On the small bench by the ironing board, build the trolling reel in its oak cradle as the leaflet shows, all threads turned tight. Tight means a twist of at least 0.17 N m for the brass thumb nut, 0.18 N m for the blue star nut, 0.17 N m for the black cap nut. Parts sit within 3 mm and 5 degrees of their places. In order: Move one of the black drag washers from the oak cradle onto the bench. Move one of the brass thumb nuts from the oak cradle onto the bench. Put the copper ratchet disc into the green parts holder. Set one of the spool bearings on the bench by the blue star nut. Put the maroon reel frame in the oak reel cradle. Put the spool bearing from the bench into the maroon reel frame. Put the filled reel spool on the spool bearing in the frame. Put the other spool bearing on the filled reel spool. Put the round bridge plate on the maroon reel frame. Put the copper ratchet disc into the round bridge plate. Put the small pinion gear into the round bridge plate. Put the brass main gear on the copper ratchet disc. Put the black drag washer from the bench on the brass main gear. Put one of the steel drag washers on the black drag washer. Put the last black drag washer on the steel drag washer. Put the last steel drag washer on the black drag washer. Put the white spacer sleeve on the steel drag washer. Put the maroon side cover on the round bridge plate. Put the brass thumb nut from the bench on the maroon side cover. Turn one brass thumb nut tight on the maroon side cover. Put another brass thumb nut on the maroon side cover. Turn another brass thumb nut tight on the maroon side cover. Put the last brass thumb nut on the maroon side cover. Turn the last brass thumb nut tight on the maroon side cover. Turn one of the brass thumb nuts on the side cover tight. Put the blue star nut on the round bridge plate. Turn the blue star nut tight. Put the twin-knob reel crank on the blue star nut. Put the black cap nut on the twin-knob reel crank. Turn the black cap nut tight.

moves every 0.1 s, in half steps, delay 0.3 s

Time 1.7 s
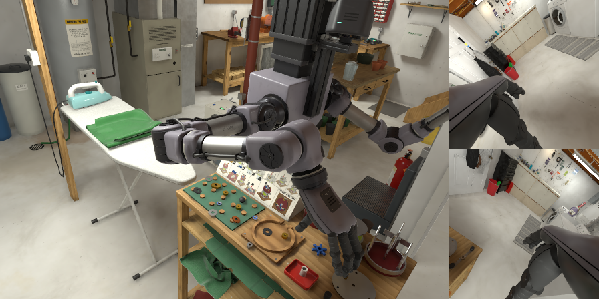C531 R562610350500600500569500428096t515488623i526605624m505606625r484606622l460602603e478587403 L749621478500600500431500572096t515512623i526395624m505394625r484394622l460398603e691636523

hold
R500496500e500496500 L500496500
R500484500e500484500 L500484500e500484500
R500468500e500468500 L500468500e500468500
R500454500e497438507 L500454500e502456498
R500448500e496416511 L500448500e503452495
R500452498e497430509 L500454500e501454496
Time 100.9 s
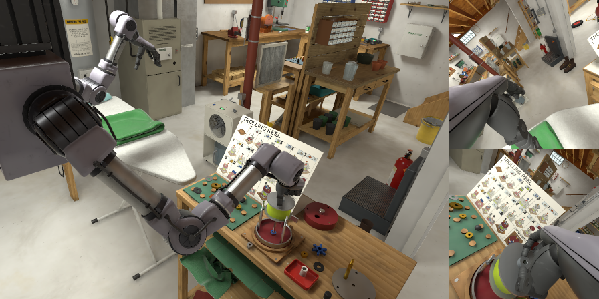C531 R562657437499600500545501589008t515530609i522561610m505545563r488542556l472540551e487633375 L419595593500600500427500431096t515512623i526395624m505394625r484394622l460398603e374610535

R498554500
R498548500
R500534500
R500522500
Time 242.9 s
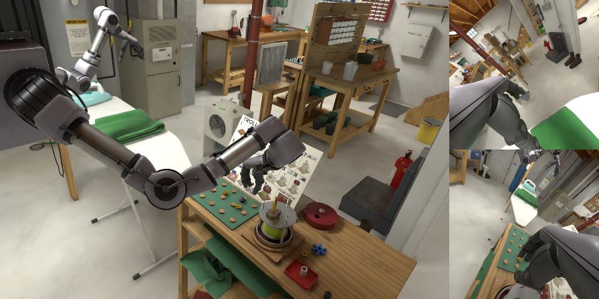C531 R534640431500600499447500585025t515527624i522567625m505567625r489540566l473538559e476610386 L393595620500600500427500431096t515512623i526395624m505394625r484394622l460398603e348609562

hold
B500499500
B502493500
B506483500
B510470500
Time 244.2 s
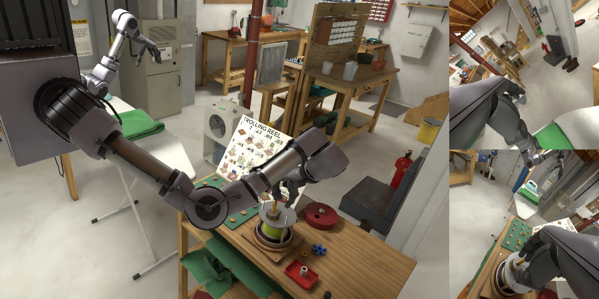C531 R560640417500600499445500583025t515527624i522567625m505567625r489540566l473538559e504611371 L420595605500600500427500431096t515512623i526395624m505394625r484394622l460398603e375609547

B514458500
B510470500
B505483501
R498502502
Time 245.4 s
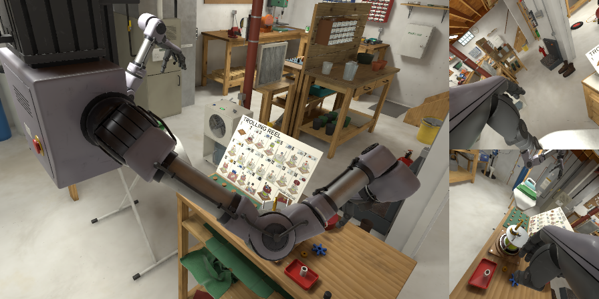C531 R590640401500600499445500583025t515527624i522567625m505567625r489540566l473538559e534611356 L449595589500600500427500431096t515512623i526395624m505394625r484394622l460398603e405609531

R473602498
R473602498
R475600498
R476598500
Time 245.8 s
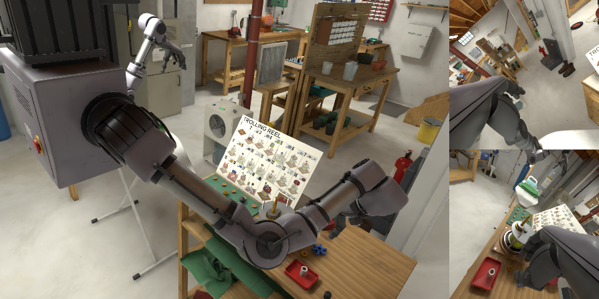C531 R587654400500600499445501583025t515527624i522567625m505567625r489540566l473538559e530616353 L450595589500600500427500431096t515512623i526395624m505394625r484394622l460398603e405609531

R484578499500500500500
R490556500
R498528500
R500510500
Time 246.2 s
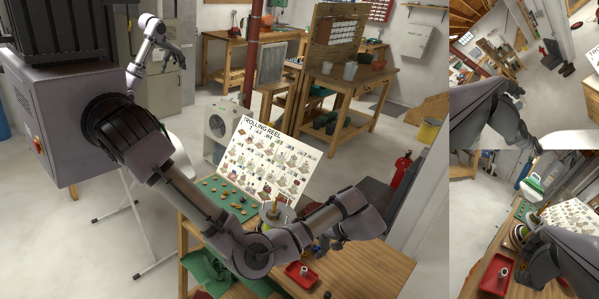C531 R582675400500600499445500583025t515527624i522567625m505567625r489540566l473538559e524624353 L450595589500600500428500431096t515512623i526395624m505394625r484394622l460398603e405609531

hold
hold
hold
hold
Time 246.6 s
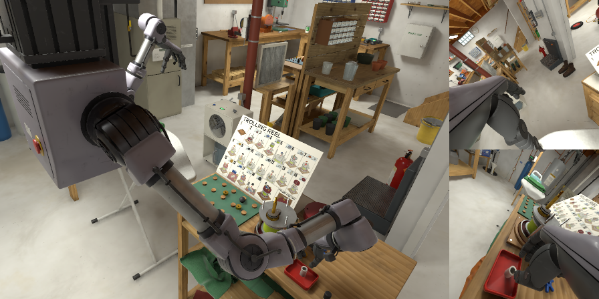C531 R580682400499600499445500583025t515527624i522567625m505567625r489540566l473538559e522627355 L450595589500600500428500431096t515512623i526395624m505394625r484394622l460398603e405609531

hold
hold
hold
R498500500
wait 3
R500516498
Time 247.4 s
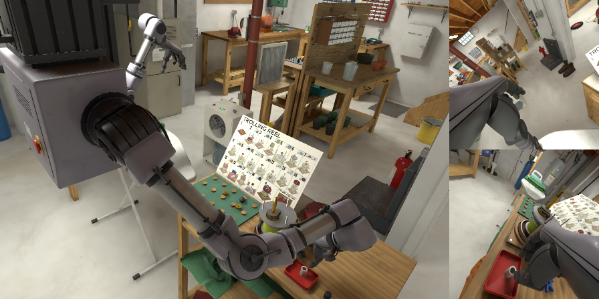C531 R580682400500600499445500583025t515527624i522567625m505567625r489540566l473538559e522627355 L450595589500600500427500431096t515512623i526395624m505394625r484394622l460398603e405609531

R498532498502500500500
R496542499
R498542498
R500534500
R500522500
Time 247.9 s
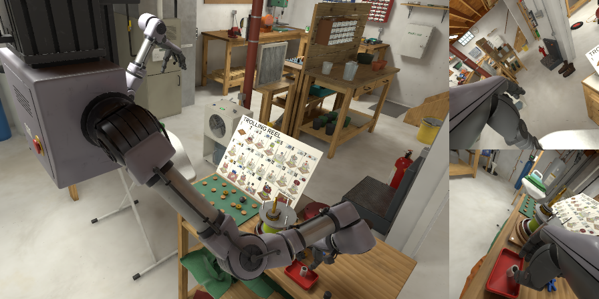C531 R580685400500600500445500583025t515527624i522567625m505567625r489540566l473538559e522627356 L450595589500600500428500431096t515512623i526395624m505394625r484394622l460398603e405609531

R500512500
hold
hold
Rt500502500i500498500m500498500
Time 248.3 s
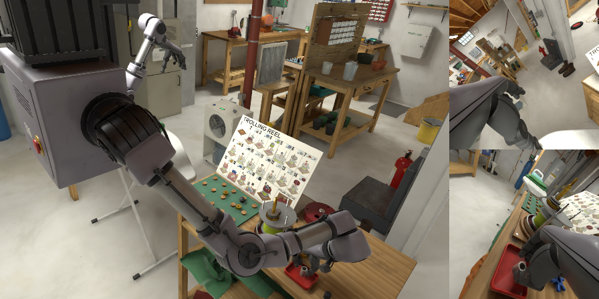C531 R580692400500600500445499583025t515527624i522567625m505567625r489540566l473538559e521629359 L450595589500600500428500431096t515512623i526395624m505394625r484394622l460398603e405609531

Rt500505500i499495500m500495500
Ri499495500m500495500
Rt500504500i499494500m500495500
Rt500504500i499494500m500495500
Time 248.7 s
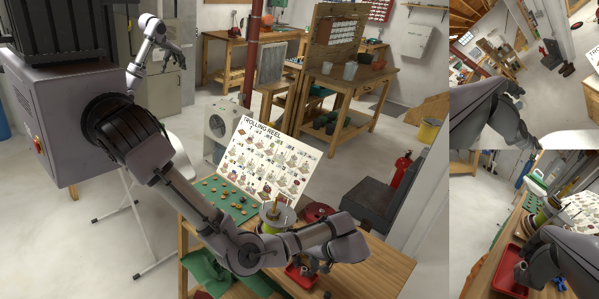C531 R580693400500600500445500583024t515527624i522566625m505566625r489540566l473538559e521629359 L450595589500600500427500431096t515512623i526395624m505394625r484394622l460398603e405609531

Rt500504500i499494500m500495500
Rt500499500i499494500m500500499
Rt500503499i500498499m500498499
Rt501510497i500496498m500495498r500501498l500500499
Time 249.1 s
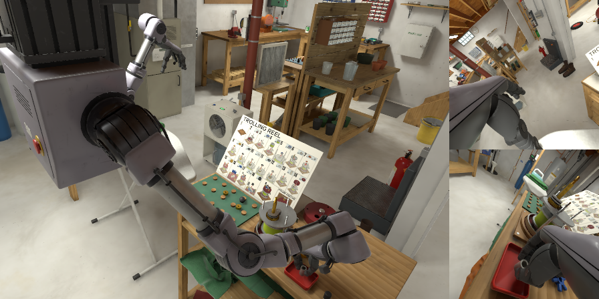C531 R580693400500600500445500583013t515531625i522559626m505561626r489540566l473538559e521629359 L450595589500600500427500431096t515512623i526395624m505394625r484394622l460398603e405609531

Rt502515495i500496497m500493497r500500497l500500497
Rt501512497i500496499m500495498
Ri500496499m500494498r500500497
Ri500495499r500500497l500500498
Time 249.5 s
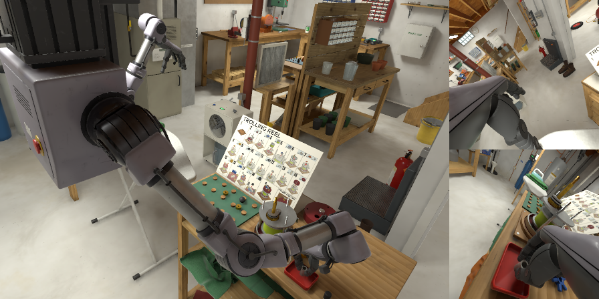C531 R580693400500600500445500583012t515532624i521557625m505560626r489540565l473538559e521629359 L450595589500600500428500431096t515512623i526395624m505394625r484394622l460398603e405609531

Rm500493497l500500498
Rr500500497l500500498
R500498500t501511497l500501498
R500482500r500501497l500501498
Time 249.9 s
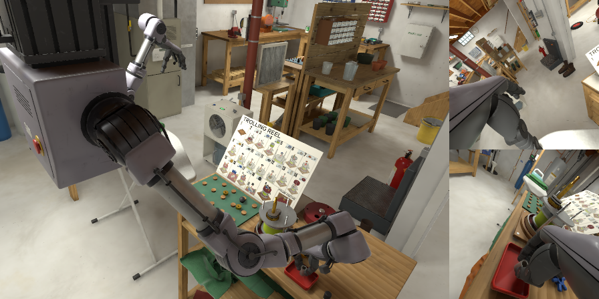C531 R580693400500600500445500583011t515533624i521557626m505560626r489540562l473538556e521629359 L450595589500600500428500431096t515512623i526395624m505394625r484394622l460398603e405609531

R500460500t501512496i500495498r500501497l500501498
R500438498l500501498
R498420502500502500500m500493497r500501498
R493408509500506500500t501513496i500494498r500501499l500501499
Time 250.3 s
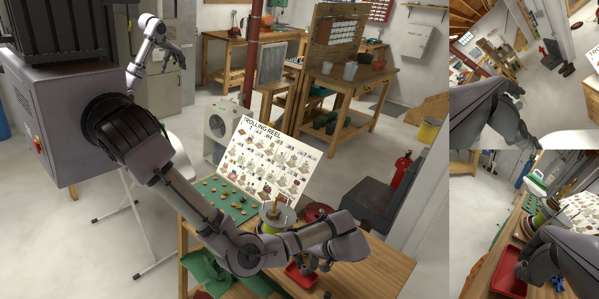C531 R580691400500600500445500583011t515533624i521557626m505560625r488541558l473539553e521629358 L450595589500600500427500431096t515512623i526395624m505394625r484394622l460398603e405609531

R487404520500512500500t501514496m500492497r500502499
R474414535500522502500
R464426549502530502500
R457432556502534502500m500492496
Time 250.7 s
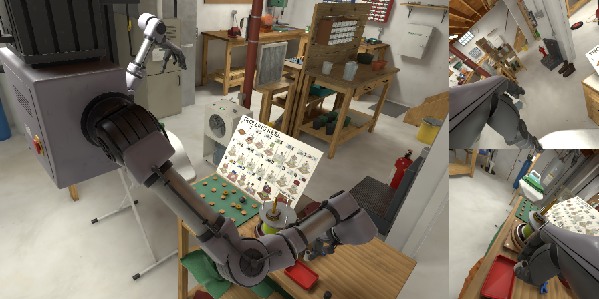C531 R579673401501600500447501585010t515533624i521557625m505560625r488542556l472540551e522625350 L450595589500600500427500431096t515512623i526395624m505394625r484394622l460398603e405609531

R457436558502534502500
R457436558502536502500
R458436560502536502500
R459436558502534502500
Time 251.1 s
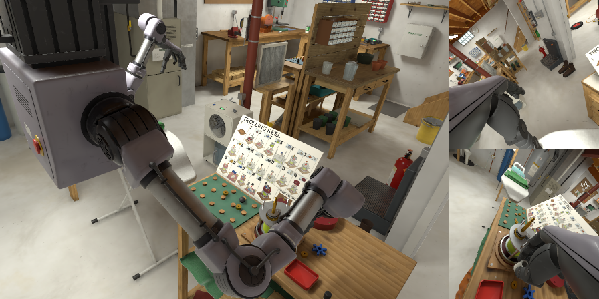C531 R571658411501600500466501594010t515533624i521557625m505560626r488543556l472540551e520620339 L450595589500600500427500431096t515512623i526395624m505394625r484394622l460398603e405609531

R458436560502534500500
R457440558500536500500
R462454553500532500500
R474488535500522502500
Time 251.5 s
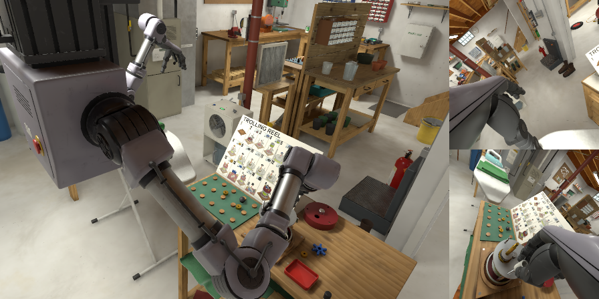C531 R562644423500600500491500600010t515533624i521557625m505560625r488543556l472540551e520620338 L450595589500600500428500431096t515512623i526395624m505394625r484394622l460398603e405609531

R490522514
R498526500500502500500
R500510500
hold
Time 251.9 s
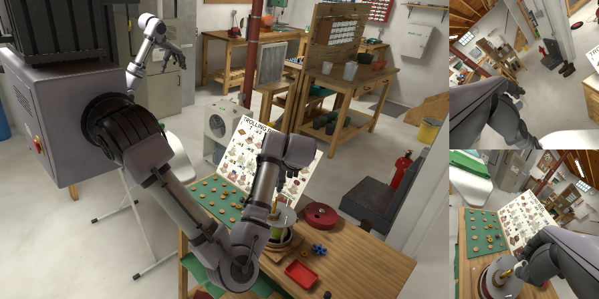C531 R555638432500600501510500599010t515533624i521557625m505560625r488543556l472540551e517630349 L450595589500600500428500431096t515512623i526395624m505394625r484394622l460398603e405609531

hold
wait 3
R496506499500500498500
R494510499501500494500
R494516499
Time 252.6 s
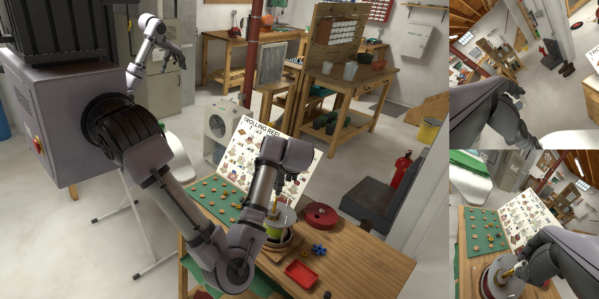C531 R555640432500600501510499599010t515533624i521557625m505560625r488543556l472540551e514632350 L450595589500600500427500431096t515512623i526395624m505394625r484394622l460398603e405609531

R498518500t500514496m500491496
R500524500
R500530500
R500534500
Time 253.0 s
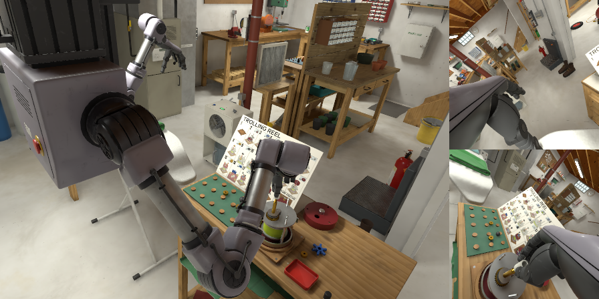C531 R555643432503600501510499599010t515533624i521557625m505560625r488543556l472540551e512633349 L450595589500600500427500431096t515512623i526395624m505394625r484394622l460398603e405609531

R500536500
R498544500
R498546500
R498538500
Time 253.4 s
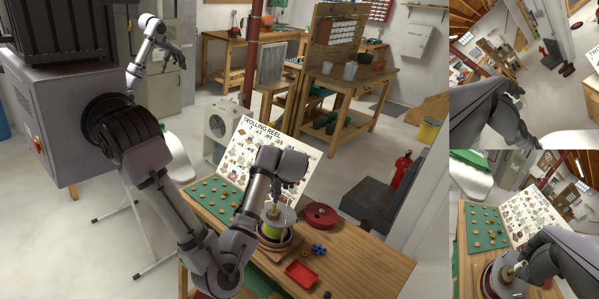C531 R555649432503600501510499599010t515533624i521557625m505559625r488543556l472540551e509636350 L450595589500600500428500431096t515512623i526395624m505394625r484394622l460398603e405609531

R500524500t501511497i500496499m500493497
R500512500t500504499i500499500m500498499
Rt500499500i500501500m500501500
hold
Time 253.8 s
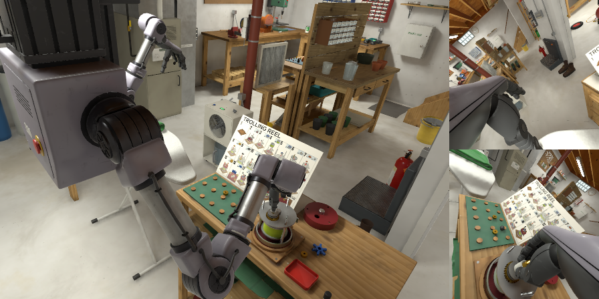C531 R554657432503600501510499599010t514533624i521557625m505559625r488543556l472540551e504640351 L450595589500600500428500431096t515512623i526395624m505394625r484394622l460398603e405609531

Rt500499500i500501500m500501500
Ri500501500
Rt500497500i500503500m500503500
Rt501495500i501507500m500505500r500499503l500499502
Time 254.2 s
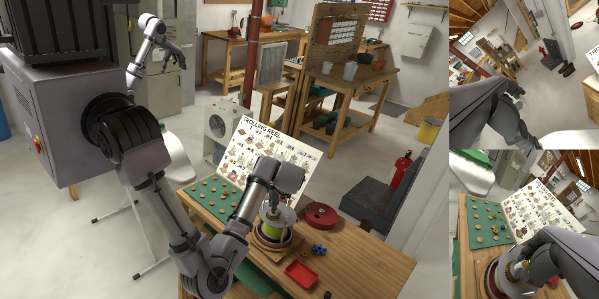C531 R554658432503600501510499599014t514531625i521558625m505561626r488543556l472540551e503640351 L450595589500600500427500431096t515512623i526395624m505394625r484394622l460398603e405609531

Rr500497506l500498505
Rt500499500m500502500r500497506l501498506
Rt500501500i500502500r500498506l500499505
Rr500500505l500500503
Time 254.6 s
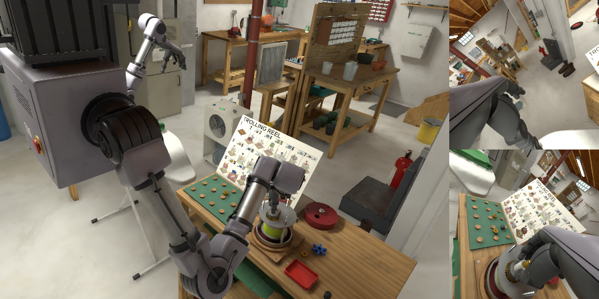C531 R554658432503600501510499599021t515527625i522563625m505565626r488543557l472539552e503640351 L450595589500600500427500431096t515512623i526395624m505394625r484394622l460398603e405609531

Rl500500502
Rr500500502
hold
hold
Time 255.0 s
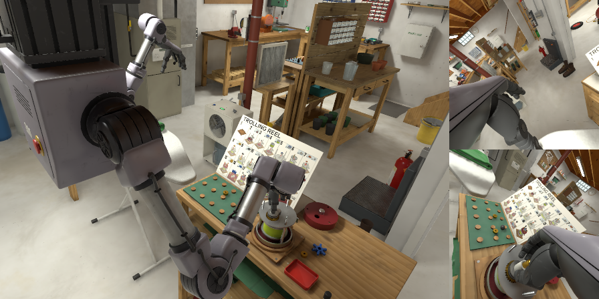C531 R554658432503600501510499599023t515527625i522566625m505566626r489540565l473538558e503640351 L450595589500600500427500431096t515512623i526395624m505394625r484394622l460398603e405609531

R500480500
R500458500
R502434500
R502422500500498500500t500499500i500501500m500501500
R509422503500494500500t500497500i500503500m500503500
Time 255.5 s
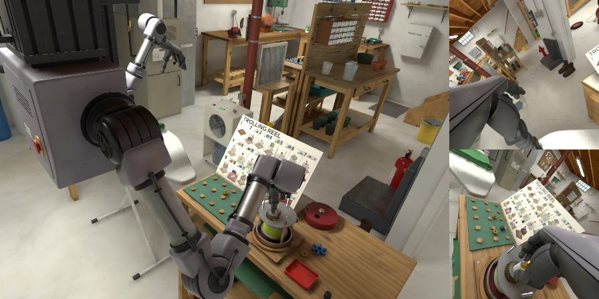C531 R554655432503600501510499599023t515528625i522566625m505566626r489540566l473538559e504640351 L449595589500600500428500431096t515512623i526395624m505394625r484394622l460398603e405609531

R515434506500488502500
R526468512499480504500
R537500514498472502500
R542516517498468502500
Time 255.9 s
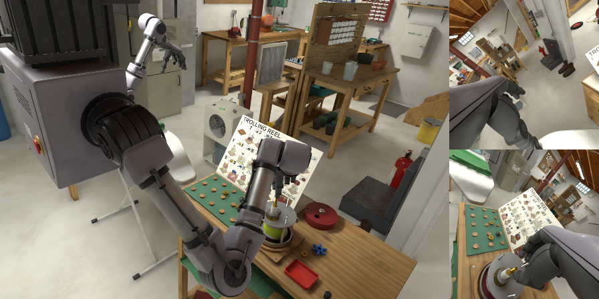C531 R556640432503600501507499600026t515526625i522567625m505568626r489540566l473538559e513633349 L450595589500600500428500431096t515512623i526395624m505394625r484394622l460398603e405609531

R541516515498468502500
R533512513498474502500
R522510510498482502500
hold
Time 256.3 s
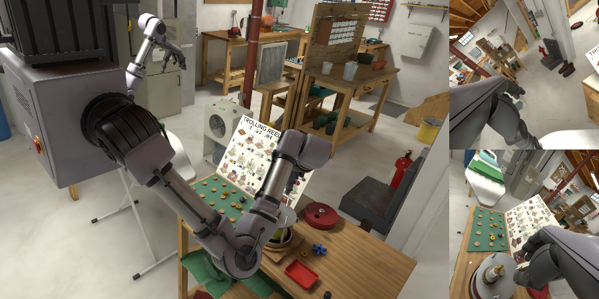C531 R563640435501600500487500599029t515525625i522569626m505569626r489540566l473538559e519631359 L450595589500600500428500431096t515512623i526395624m505394625r484394622l460398603e405610531

R504500501500498498500
hold
R500500500
R500500500500500500500 B501501500
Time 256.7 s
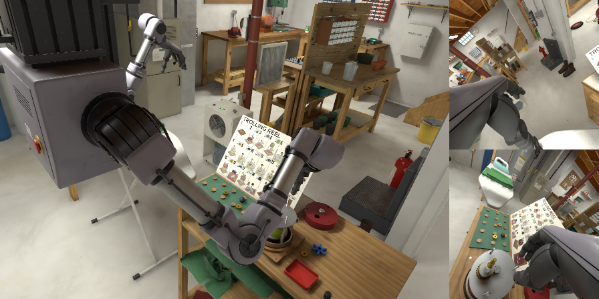C531 R567641437499600500476500597029t515525625i522569626m505569626r489540566l473538559e522630368 L450595589500600500427500431096t515512623i526395624m505394625r484394622l460398603e405609531

B509501500
B524500500
B540499500
B550500500
B553500499
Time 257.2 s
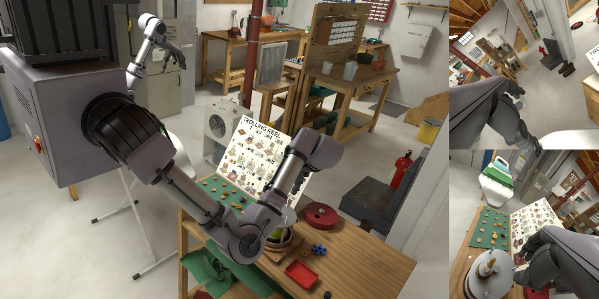C531 R567641438500600500476500597029t515525625i522569626m505569626r489540566l473538559e522630369 L450595589500600500428500431096t515512623i526395624m505394625r484394622l460398603e405609532

B548500499
B536500500
B520500500
hold
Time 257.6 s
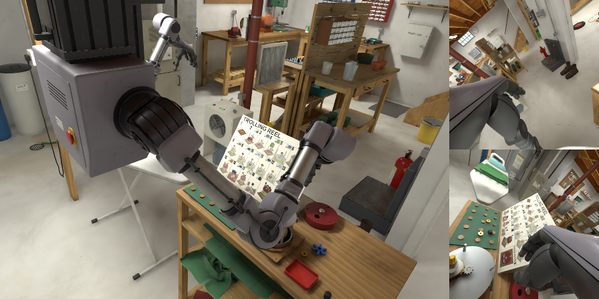C531 R582641451500600500476500597029t515525625i522569626m505569626r489540566l473538559e536630381 L464595603500600500427500431096t515512623i526395624m505394625r484394622l460398603e419610545

hold
hold
hold
R500500500
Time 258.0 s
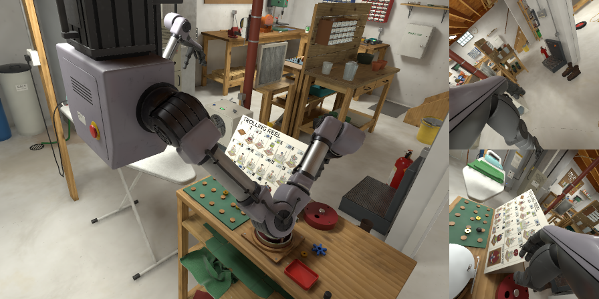C531 R589641458500600500476500597029t515525625i522569626m505569626r489540566l473538559e544630389 L472595610500600500427500431096t515512623i526395624m505394625r484394622l460398603e427609552

hold
hold
R517516507
R537534516
R557552525
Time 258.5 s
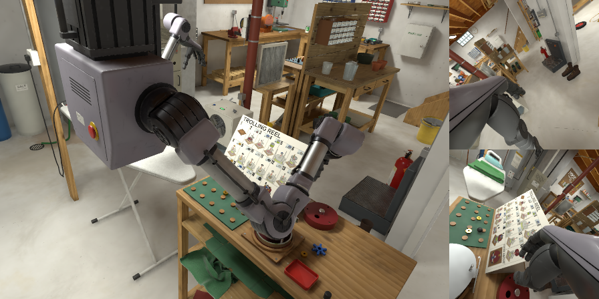C531 R589641457500600500476500597029t515525625i522569626m505569626r489540566l473538559e543630388 L471595609500600500427500431096t515512623i526395624m505394625r484394622l460398603e427609551

R572564528
R578574531
R574580532
R555590523
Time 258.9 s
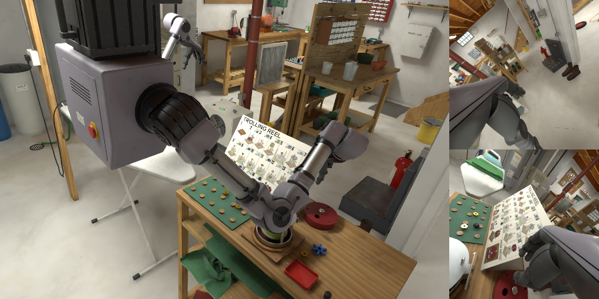C531 R596647460500600500476500597029t515525625i522569626m505569626r489540566l473538559e544630395 L472595609500600500427500431096t515512623i526395624m505394625r484394622l460398603e427609551

R533596515
R515588506
R505564503
R502534500
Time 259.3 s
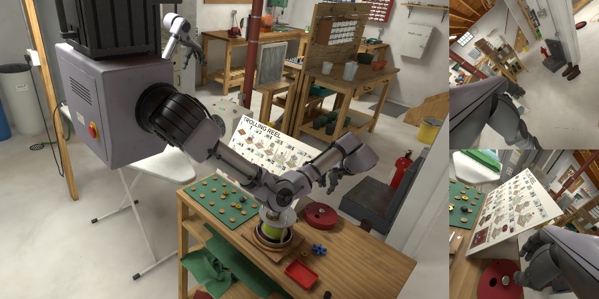C531 R610664466499600500476500597029t515525625i522569626m505569626r489540566l473538559e547625410 L472595609500600500427500431096t515512623i526395624m505394625r484394622l460398603e427610551

R500512500
hold
hold
hold
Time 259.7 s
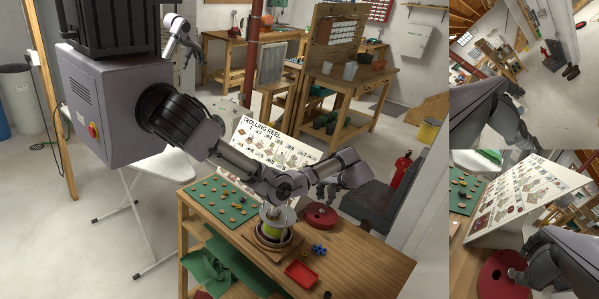C531 R612678467500600500476500597029t515525625i522569626m505569626r489540566l473538559e547624414 L472595609500600500427500431096t515512623i526395624m505394625r484394622l460398603e427609551

hold
hold
R500518498
R500534498
R500544498
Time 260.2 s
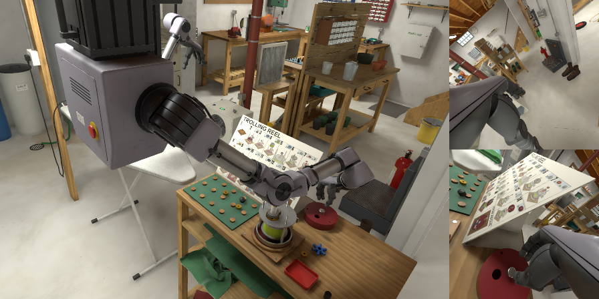C531 R612678467500600500476500597029t515525625i522569626m505569626r489540566l473538559e547624414 L472595609500600500427500431096t515512623i526395624m505394625r484394622l460398603e427609551

R502542498
R500536498
R500526500
hold
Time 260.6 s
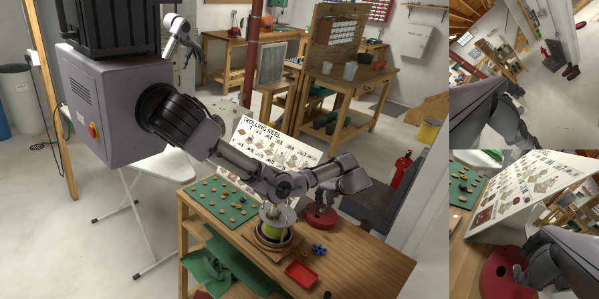C531 R612685467500600500476500597029t515525625i522569626m505569626r489540566l473538559e547624416 L472595609500600500427500431096t515512623i526395624m505394625r484394622l460398603e427609551

R500504500
hold
Rt500503500i500498500m500498500
Rt500507500i499494500m500494500
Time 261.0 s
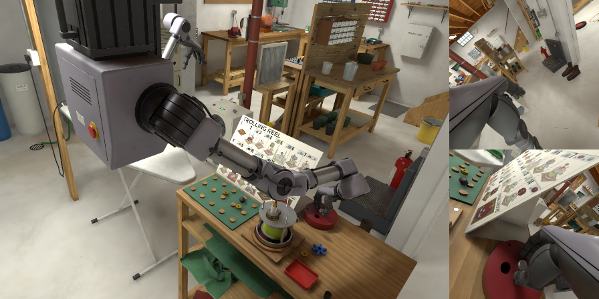C531 R612689466500600500476500597029t515525625i522569626m505569626r489540566l473538559e548622418 L472595609500600500427500431096t515512623i526395624m505394625r484394622l460398603e427609551

hold
Rt500506500i499494500m500494500
Rt500499500i499494500m500494500
Ri499494500m500499500
Rt500506498i500498499m500497498
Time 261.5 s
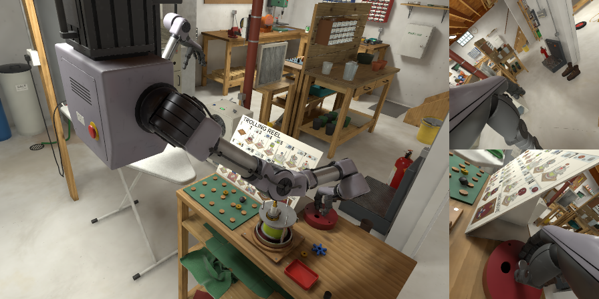C531 R612689466500600500476500597020t515529625i522564626m505564626r489540566l473538559e547622417 L472595609500600500427500431096t515512623i526395624m505394625r484394622l460398603e427609551

Rt501517495i500496498m500496497r500500498l500500499
Rt502520494i500495498m500493497r500500497l500500497
Rt502517495i500494498
Ri499493498m500492497r500500497
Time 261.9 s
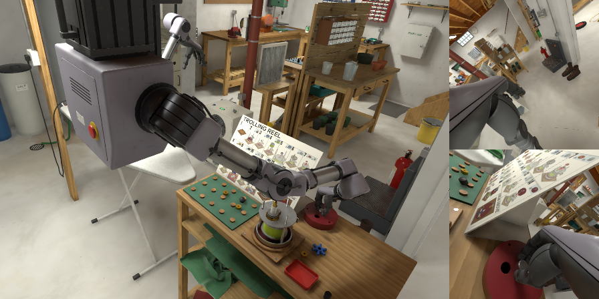C531 R612689466500600500476500597017t515528625i522559626m505561626r489540566l473538559e547622418 L472595609500600500427500431096t515512623i526395624m505394625r484394622l460398603e427609551

Rr500500497l500500498
Rl500500498
Rr500500497l500500498
Rl500501498
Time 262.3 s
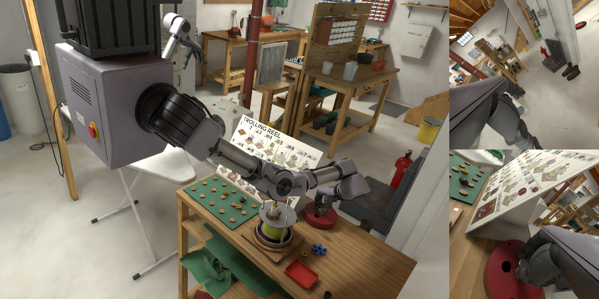C531 R612689466500600500476500597014t515532624i522560625m505562625r489540562l473538556e547622417 L472595609500600500427500431096t515512623i526395624m505394625r484394622l460398603e427609551

R500496500
R500482500r500501498l500501498
R502462498
R500440490
R499422480t502516495i499492497m500491496r500501499l500501499
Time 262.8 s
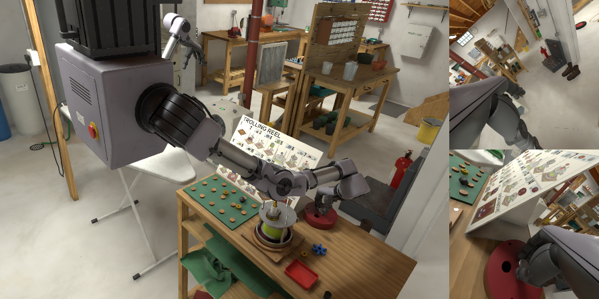C531 R612689466500600500476500597014t515532624i522560626m505562625r489540559l473539553e547623417 L472595609500600500427500431096t515512623i526395624m505394625r484394622l460398603e427609551

R496418462t502518494i499491497m500490496r500501499
R496416450500498502500t502520493i499490496m500489495r500501499
R494414440t503521492r500501499
R494412440500498502500
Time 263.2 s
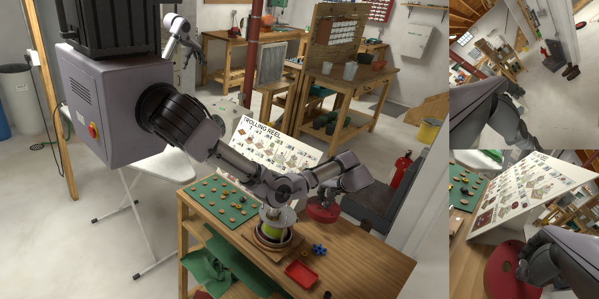C531 R612678464501600500477500597014t515532624i522560626m505562625r488541557l472539552e546626412 L472595609500600500427500431096t515512623i526395624m505394625r484394622l460398603e427609551

R493414438500498502500t503521493
R494414440500498502500
R494414440500498502500
R494414440500498502500
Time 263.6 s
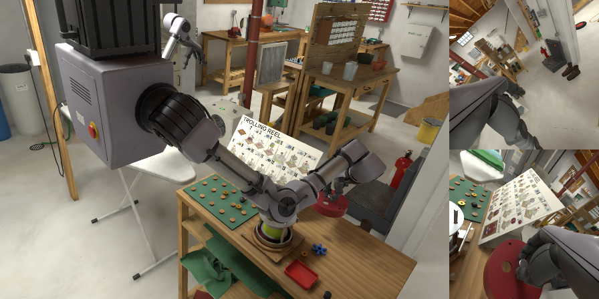C531 R610660453501600500476500597013t515533624i522560625m505561625r488543556l472540551e548626397 L472595609500600500427500431096t515512623i526395624m505394625r484394622l460398603e427609551

R494414440500498502500
R495420446500498502500
R496434454
R497454468
